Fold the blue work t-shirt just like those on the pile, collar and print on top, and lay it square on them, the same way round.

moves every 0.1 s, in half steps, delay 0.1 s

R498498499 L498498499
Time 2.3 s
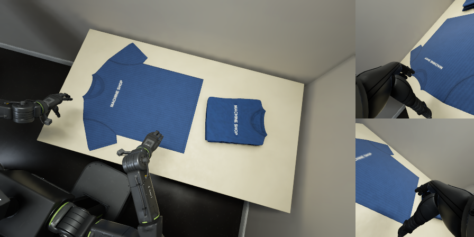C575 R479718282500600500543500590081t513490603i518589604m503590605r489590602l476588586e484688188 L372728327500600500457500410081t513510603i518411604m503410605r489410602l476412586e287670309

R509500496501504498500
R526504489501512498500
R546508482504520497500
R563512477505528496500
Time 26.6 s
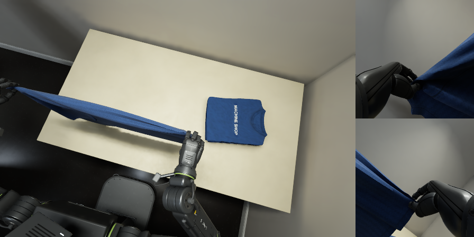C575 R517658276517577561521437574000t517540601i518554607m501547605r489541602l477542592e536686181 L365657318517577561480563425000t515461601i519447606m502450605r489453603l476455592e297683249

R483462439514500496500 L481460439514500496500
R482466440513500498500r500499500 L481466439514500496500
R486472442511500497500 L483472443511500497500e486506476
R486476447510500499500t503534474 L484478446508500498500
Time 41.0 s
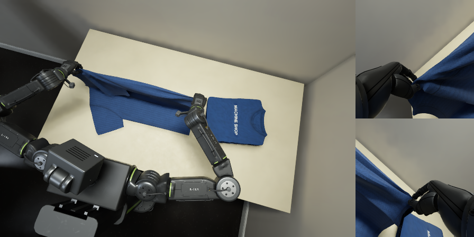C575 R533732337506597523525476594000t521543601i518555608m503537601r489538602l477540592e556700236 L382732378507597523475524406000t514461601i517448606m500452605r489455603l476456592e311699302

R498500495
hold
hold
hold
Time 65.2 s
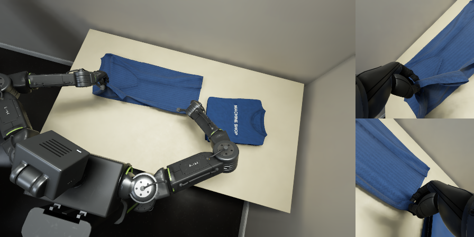C575 R531769338494597478527523594000t515536602i518549605m503548605r489543602l477545592e551681266 L412747372496599487473487405000t514461602i521451606m503456604r489459602l477457592e339680331

R506510522486500504500 L524532595495500502500r500501500
R505512521489500503500 L522542589495500502500
R504516518489500503500 L521550579
R503520515492500502500 L516558570497500501500
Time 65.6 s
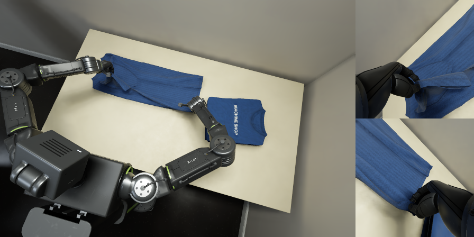C575 R532770341492596472526529592000t515536602i518549605m503548605r489543602l477545592e550682270 L415751386495598483473483405000t514461602i521451606m503455604r489460602l477458592e347681335

R502522513492500502500 L513562560499500502500
R501522510495500502500 L511566551499500502500
R500524509495500502500 L509566541499500502500
R501524507496500500500 L507566533
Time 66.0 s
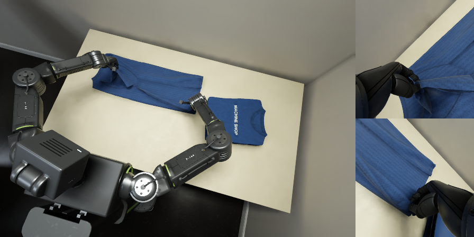C575 R533774343491594467526534590000t515536602i518549605m503548605r489543602l477545592e547684275 L418760397495598481473480406000t514461602i521451606m503455604r489460602l477458592e357687339

R500522504 L505566523
R501522503497500501500 L502564517500500500500e547538501
R499520502 L501560510
R500518500 L499554506
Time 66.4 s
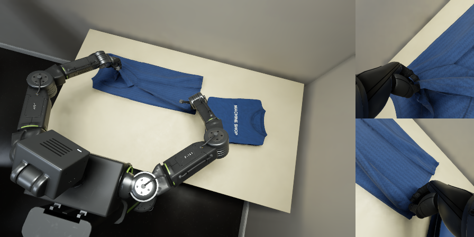C575 R533778345490593465526537590000t515536602i518549605m503548605r489543602l477545592e545687278 L420771403495598480473479406000t514461602i521451606m503455604r489460602l477458592e367695339

R498518499 L499548502
R501512498 L497536501
R498508499 L496524498
hold
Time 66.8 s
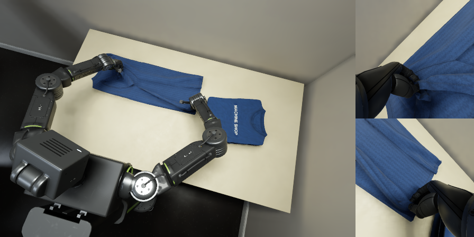C575 R533781345490593464525537589000t515536602i518549605m503548605r489543602l477545592e544688278 L420779403495598480473479406000t514461602i521451606m503455604r489460602l477458592e370699339

hold
L499500497
R499498497
hold
hold
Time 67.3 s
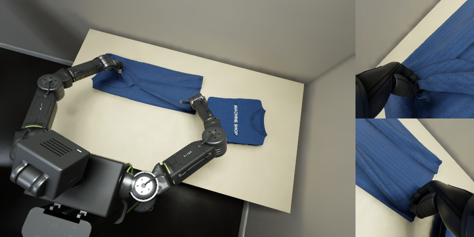C575 R533781345490593465525537589000t515536602i518549605m503548605r489543602l477545592e544689279 L420780403494598480473479406000t514461602i521451606m503455604r489460602l477458592e371700339

hold
R497498496
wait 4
R500498500503500499500t500515494i498488496 L500498500503500499500t501485493i496515494r500499500l500499500
R499500502505500498500t499506498i499493498m500498499r500503501l499503500 Lt500494497i496509496m501501499r500496500l500496500
R501500503508500498500t498496501i500499499m500502500r500507501l500505500 L501500503505500498500t499507501i497501498m500495500r500490500l499492500
R501500503508500498500t498492502i500501500m500503500r500508500l500506500 L501500503507500499500t499509502i498501499m500496501r500492500l500494500
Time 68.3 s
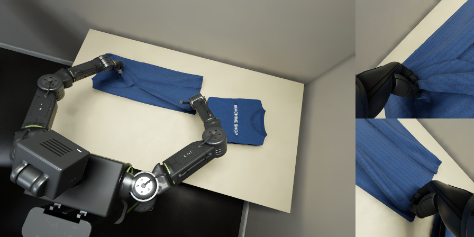C575 R533781345490593466526536590000t514536603i517549606m503548605r489544602l477545592e545688278 L420780404495598481473480406000t514461602i520451606m503455604r489459602l477457592e371700339

R501500503509500496500t498489502i500505500m501505500r500507500l500506500 L503500504508500498500t499515502i499496499m500492501r500491500l500491500
R500500504511500497500t499491501i500504500m500503500l500505500 L503498504508500498500t499510502i499497500m500496501r500496500l500495500
R500500504511500497500t500493500i500505500m500505500r500505500l500507500 L503498504508500498500t500508500i500494500m500494500r500493500l500493500
R500500504511500497500t500498500i500502500m500502500r500502500l500503500e499498502 L501500503508500498500t500502500i500497500m500498500r500497500
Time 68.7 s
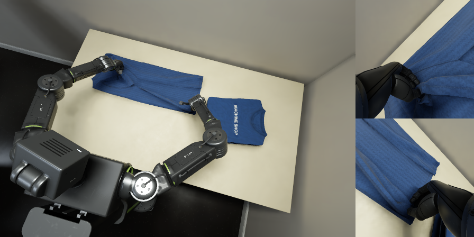C575 R533782346492595470526531591014t512526605i518553605m503552605r489552602l477553592e545689278 L420780405496599484473484405013t512474604i518449605m503448605r489449602l476448592e370700338

R500500504511500497500t500496500i500505500m500505500r500505500l500506500 L501500503t500504500i500494500m500495500r500494500l501493500
R500500504511500497500t500498500i500502500m500503500r500503500l500503500 L501500503506500497500t500502500i500497500m500498500r500498500l501497500
R500500504511500497500t500495500i500505500m500505500r500506500l500506500 L501498503508500498500t500505500i500494500m500494500r500494500l500494500
R500500504510500499500t500498500i500502500m500502500r500502500l500502500 L502498505508500498500t500502500i500498500m500498500r500498500l500498500
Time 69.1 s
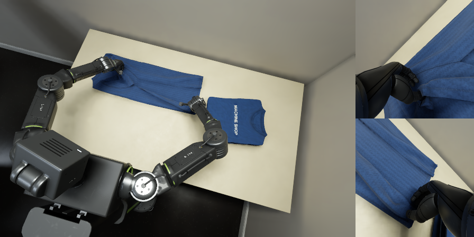C575 R534782347494597476527525593023t513522605i518557605m503557605r489557602l477559592e545688277 L421780406497599488473488405022t512478604i517443605m503444605r489443602l477441592e370700338

R501500510508500498500t500497500i500503500m500503500r500503500l500503500 L502498508507500499500t500504500i500497500m500496500r500496500l500496500
R503500515508500498500i500502500 L505498512505500498500
R505498521508500498500t500498500i500502500m500502500r500502500l500502500 L508498514505500498500i500498500
R505498523508500498500 L510498515506500497500t500502500m500499500r500499500
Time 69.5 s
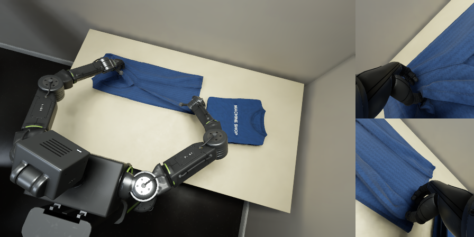C575 R534782349495598481527520594029t513518605i518560605m503560605r489561602l477562592e545689277 L421780408497600492473492404029t512482604i518440605m503440605r489439602l477437592e371701338

R505498525508500498500t500499500i500501500m500501500 L509498516508500498500m500499500
R507498524508500498500t500499500i500501500m500501500r500501500l500501500 L509498516i500499500r500499500l500499500
R505498523508500498500 L509498516507500499500
R505498523508500498500t500499500i500501500m500501500r500501500l500501500 L508498515507500499500m500499500
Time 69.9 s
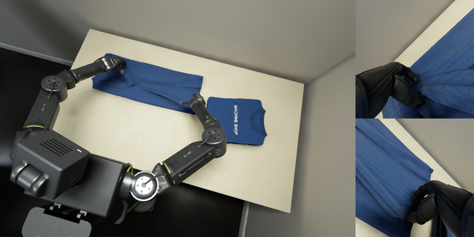C575 R535782353496599485527516595032t513517604i518562605m503562605r489562602l477564592e544690278 L423780411499600495473495404032t512483604i518438605m503438605r489438602l477436592e374702338

R505500523508500498500 L508498515508500498500
R505496523508500498500t500499500i500501500m500501500r500501500l500501500 L510496515t500501500i500499500m500499500r500499500l500499500
R505486521t500499500 L510484515
R504474518t500498500i500501500m500501500r500501500l500501500 L511468513t501502500i500499500m500499500r500499500l500498500
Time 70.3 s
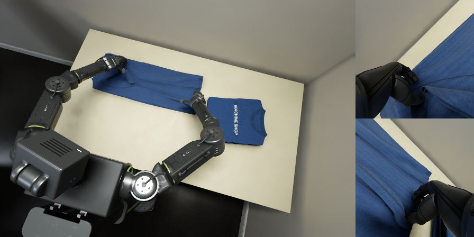C575 R537783358497599489527512596034t512516604i518563605m503563605r489563602l477565592e543692280 L425780414500600499473499404033t512484604i518438605m503437605r489437602l477436592e377703338

R503460511504500497500 L512450507i500499500r500499500
R503448506t500498500i500502500m500502500r500502500l500502500e508470498 L512440500i500498500m500498500r500498500e491462509
R502438496504500497500i500501500m500501500e514464487 L511430488t500501500
R502432492504500500500t500498500i500502500m500502500r500502500l500502500e518462480 L511424479t500502500i500498500m500498500r500498500l500498500
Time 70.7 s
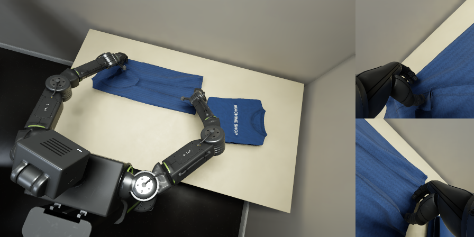C575 R538778360498600491527509596036t512515604i518564605m503564605r489564602l476566592e543689280 L427774416500600499473499404036t513485604i518436605m503436605r489436602l477434592e378700339

R500428484504500500500e522464473 L513418468
R499424477504500500500t500498500i500502500m500502500r500502500l500502500 L514416458t500502500i500498500m500498500r500498500l500498500
R498422470 L514416449
R499422463504500497500t500498500i500502500m500502500r500502500l500502500 L514416441500500500500t500502500i500498500m500498500r500498500l500498500
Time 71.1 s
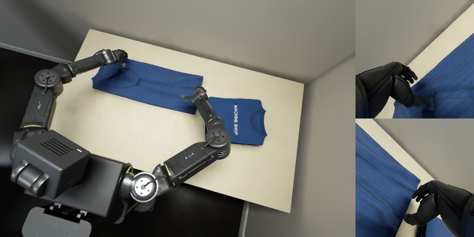C575 R538765358498600494527507596041t512513604i518566605m503566605r489567602l476568592e548682273 L430760411500600500473500404041t513487604i518434605m503434605r489433602l477432592e369689341

R498422458504500497500 L515418435
R496424452505500498500t501498500i500502500m500502500r500502500l501502500 L516422429t500502500i500498500m500498500r500498500l500498500
R495428450 L517428427e471452498
R496434448504500500500t500498500i500502500m500502500r500502500l500502500e520476438 L518434425t500502500i500498500r500498500l500499500e476456498
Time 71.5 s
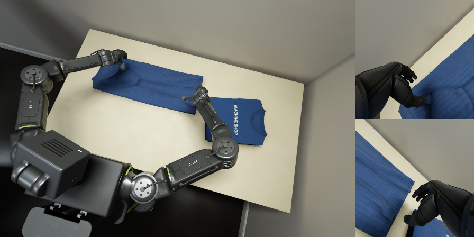C575 R538754353500600496527504596044t512511604i518568605m503568605r489568602l477570592e552678266 L432749403500600501473500404044t513489604i518432605m503432605r489432602l477430592e364684341

R497440446l500501500 L515440426i500499500
R496446445503498499500t500498500l500501500 L515446426t500502500i500499500m500499500l500499500
R497454446i500501500 L513454430
R495458450503500499500i500501500m500501500r500501500l500501500 L513460434i500499500m500498500r500499500l500499500
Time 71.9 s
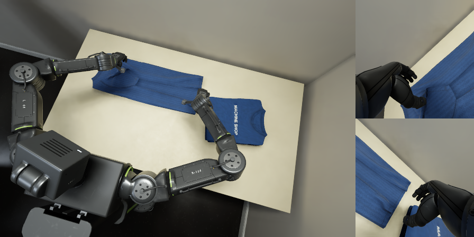C575 R538743344500600499527501596048t513509605i518569605m503570605r489570602l477572592e555675252 L435738390500600501473500404048t513491604i518431605m503431605r489430602l476428592e359676340

R497464455 L511466442t500501500
R496472461503500499500 L509472450
R496480473 L505482466
hold
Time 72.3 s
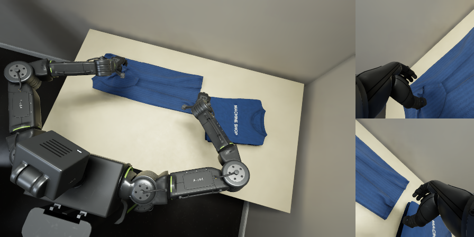C575 R538738337500600500527500596049t513508605i518570605m503570605r489571602l477573592e556675245 L437733381500600500473500404050t512492604i518430605m503429605r489429602l476428592e358674339

hold
L499498497
hold
hold
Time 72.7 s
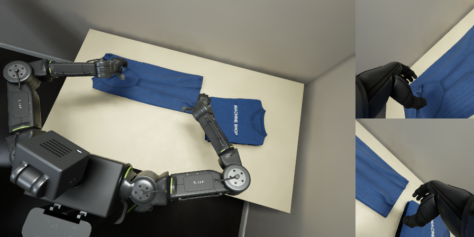C575 R538737336500600500527499596049t513508605i518570605m503570605r489571602l477573592e557675244 L438732380500600500473500404050t512492604i518430605m503429605r489429602l476428592e358674339

R479498497500492500500 L503502499500508500500
R460498499500482500500 L507504499500516500500
R444500499500474500500 L511508501503524499500
R436500501500470500500 L511508504503528499500
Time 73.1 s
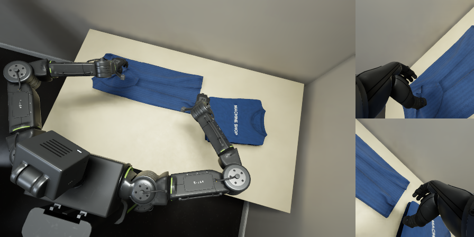C575 R534737336500600500522500598049t513508605i518570605m503570605r489571602l477573592e556675245 L439733380499600500468500405050t512492604i518430605m503429605r489429602l476428592e358674339

R429500500500468500500 L513510505503530499500e500502500
R425500500500466500500l500499500 L514510503502532501500m500501500
R420500500500464500500e494488536 L516510504502534501500
R419502499500462500500m500499500 L516512504502534501500t500499500
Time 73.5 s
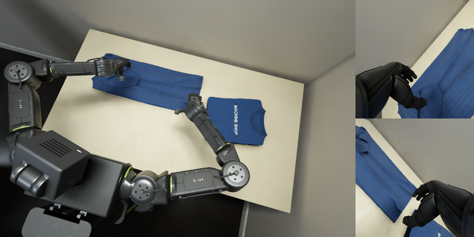C575 R525737336501600500507500600049t513508605i518570605m503570605r489571602l477573592e556675247 L441734381499600501455501411050t512492604i518430605m503429605r489429602l476428592e358675339

R416502500499460502500 L518512505503536499500
R413504501499460502500 L519514503503538499500
R410504501500458500500 L520512504503540499500
R409504500500458500500t500501500i500499500r500499500 L519512506503540499500i500501500r500501500
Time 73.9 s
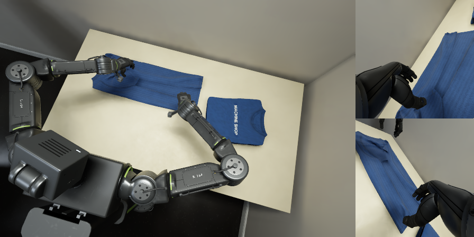C575 R512738336500600500485500599049t513508604i518570605m503570605r489571602l477572592e555673253 L444736382499600502438501422049t512491604i518430605m503430605r489429602l476428592e359675340

R407504499500456500500e483488557 L519512506503540499500
R405506499500456500500l500499500 L519512506502540501500t500498500l501501500
R405506499500456500500 L519512506502540501500t500499500m500501500
R405506499499456502500t500501500 L520510504503540499500
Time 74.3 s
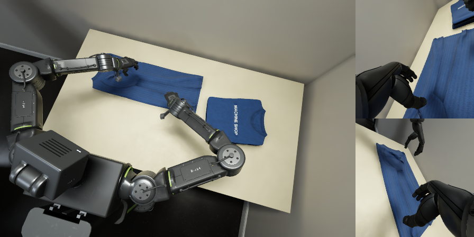C575 R496739337501600500459500591048t513509605i518569605m503570605r489570602l477571592e552671264 L448739383499600503420501440047t513490604i518431605m503430605r489430602l477428592e362678340

R407508499499456502500 L520512504503542499500
R407510499501456503500 L520512504503540499500
R409510500502458501500e462492570 L520512504503540499500
R411510500502458501500t500501500r500499500 L520512504503540499500i500501500r500501500l500501500e532526504
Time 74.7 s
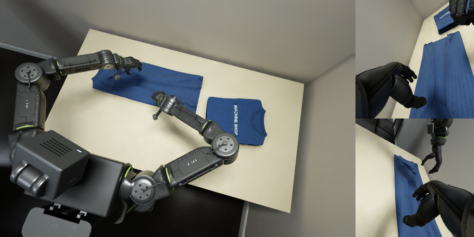C575 R483740337501600500441501581047t513510605i518569605m503570605r489570602l477571592e549671271 L451741384500600504410502457047t513490604i518431605m503431605r489430602l477429592e364680341

R414510499500460500500i500499500m500499500 L518512505502538501500
R416512500500460500500 L518512505502538501500
R419512499500462500500 L519512503502536501500
R421512498500464500500t500501500 L519512503503534499500t500499500i500501500
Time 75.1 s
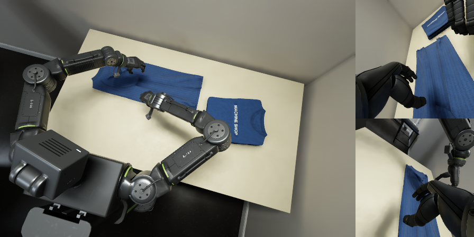C575 R469742337501600500424501565046t513510605i518569605m503569605r489569602l477571592e542669282 L454743385500600505403501477046t513490604i518431605m503431605r489431602l477430592e369684341

R426512498500466500500t499500500 L517510502503532499500m500501500
R428514498499466502500 L515510501503532499500
R433512498501468503500 L515508501502530501500
R440512497501472503500 L513508500502528501500
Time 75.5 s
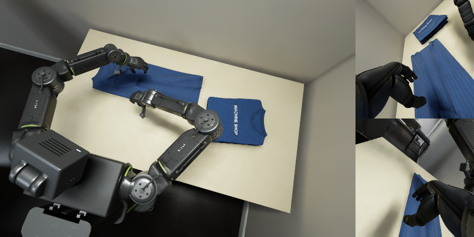C575 R457745338501600500413501549045t512511605i518568605m503569605r489569602l477571592e535670291 L457745386501600506400502496045t513489604i518432605m503431605r489431602l477430592e375689341

R458508498502480501500 L509504500
R476504498
hold
hold
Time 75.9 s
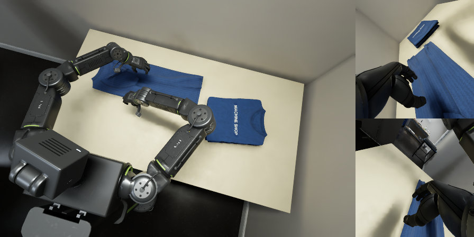C575 R449746338500600500407500537046t512510605i518568605m503569605r489569602l477571592e530673296 L459746387502600506400501508045t513489604i518432605m503432605r489431602l477430592e379691341

hold
hold
B501498500
B503491500
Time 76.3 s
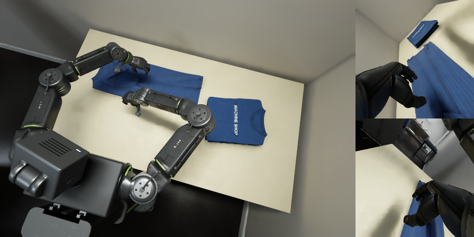C575 R449746338500600500407500537046t512510605i518568605m503569605r489569602l477571592e530673296 L459746387502600506400501508045t513489604i518432605m503432605r489431602l477430592e379691341

B507480500
R506500497 L506500497 B511469500
B514460500
B517452500
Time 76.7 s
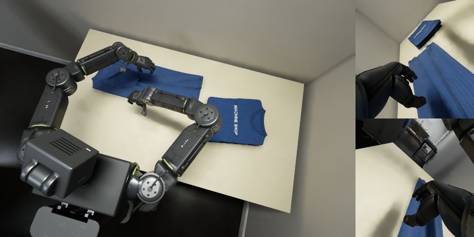C575 R459746339501600500407500537046t512510605i518568605m503569605r489569602l477571592e538673297 L469746388502600506400502508045t513489604i518432605m503432605r489431602l477430592e388691341

B519446501
B521441501
B522438500
B522436500
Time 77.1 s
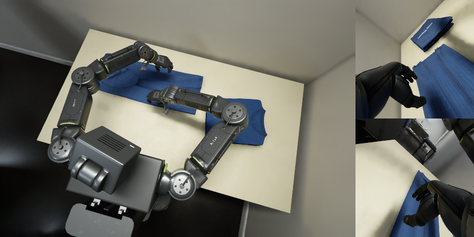C575 R484746341500600500407500537046t512510605i518568605m503569605r489569602l477571592e562673299 L494746390502600506400501508045t513489604i518432605m503432605r489431602l477430592e411691343

B522437500
B522439501
B520443501
B518449500
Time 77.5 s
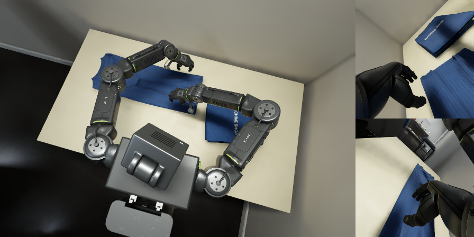C575 R513746343500600500407500537046t512510605i518568605m503569605r489569602l477571592e590673301 L523746392501600506400501507045t513489604i518432605m503432605r489431602l477430592e439691346

B515457500
B512466500
B509475500
B505485500
